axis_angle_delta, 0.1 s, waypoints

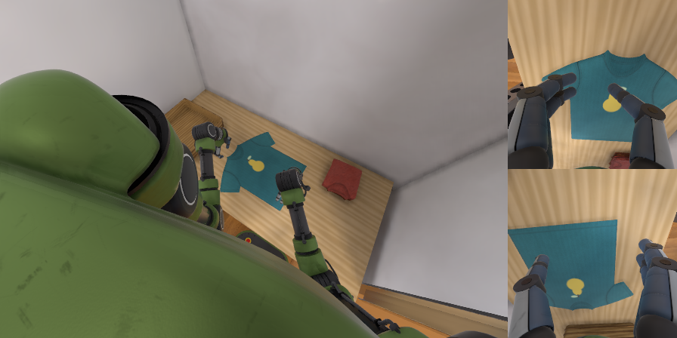R 420 63 159, 0 0 -100, -100 0 0, 126, tips 0 -75 146, 12 74 147, -12 74 147. L 421 448 161, 0 0 -100, 100 0 0, 46, tips 0 32 145, 12 -31 146, -12 -31 146. Base. Camera 86 36 936, 38 25 -89, 55 -84 0

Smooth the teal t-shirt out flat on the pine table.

right position: -0.1 0.0 -3.1; rotation: 0.62 0.64 -0.45 0.7; thumb: 0.0 0.0 0.0; index: 0.0 0.0 0.0; middle: 0.0 0.0 0.0
left position: -0.1 0.0 -3.0; rotation: 0.27 -0.15 -0.95 0.7; gripper: 4.6; thumb: 0.0 0.0 0.0; index: 0.0 -0.1 0.0; middle: 0.0 -0.1 0.0
base: 0.0 0.0 0.0
